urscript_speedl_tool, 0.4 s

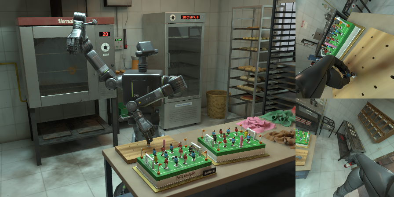R -418 166 1682, 0 100 0, -12 0 -99, 96, tips 15 -12 123, 21 106 124, 4 106 125, -13 107 122, -28 104 102. L -5 685 1551, 30 94 15, -45 0 89, 9, tips 14 -32 125, 24 -55 126, 6 -57 126, -10 -40 66, -21 -39 59. Base. Camera 756, 0 26 96, 100 1 0

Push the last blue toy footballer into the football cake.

speedl(in_tool([0.000, 0.000, 0.000, 0.00, 0.00, 0.00]), a=5) # right
rq_move(0) # right
set_thumb([0.000, 0.000, 0.000]) # right
set_index([0.000, 0.000, 0.000]) # right
set_middle([0.000, 0.000, 0.000]) # right
set_ring([0.000, 0.000, 0.000]) # right
set_little([0.000, 0.000, 0.000]) # right
speedl(in_tool([-0.001, 0.000, -0.001, 0.00, 0.00, 0.00]), a=5) # left
rq_move(255) # left
set_thumb([0.003, -0.036, -0.015]) # left
set_index([-0.004, 0.019, -0.010]) # left
set_middle([-0.002, 0.014, -0.010]) # left
set_ring([0.000, 0.001, -0.011]) # left
set_little([0.002, -0.003, -0.008]) # left
set_base([0.000, 0.000, 0.000])
